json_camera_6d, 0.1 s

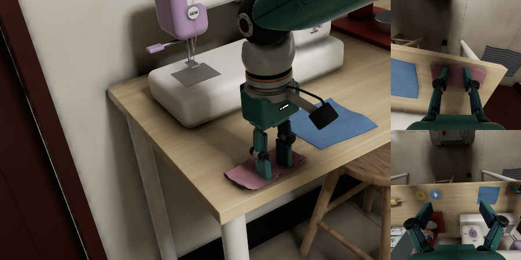R 414 -229 665, 13 83 54, -87 36 -33, 96. L 121 50 715, 14 83 54, -79 42 -45, 32. Camera 1214, -13 -83 -54
{"right": {"position": [0.414, -0.229, 0.665], "rotation": [0.470, 0.429, -0.772, -0.873, 0.357, -0.334], "gripper": 0.096}, "left": {"position": [0.121, 0.050, 0.715], "rotation": [0.601, 0.365, -0.711, -0.787, 0.422, -0.449], "gripper": 0.032}}

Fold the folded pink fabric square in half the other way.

{"right": {"position": [0.414, -0.229, 0.665], "rotation": [0.470, 0.429, -0.771, -0.873, 0.356, -0.334], "gripper": 0.096}, "left": {"position": [0.118, 0.044, 0.710], "rotation": [0.601, 0.367, -0.710, -0.788, 0.423, -0.448], "gripper": 0.032}}
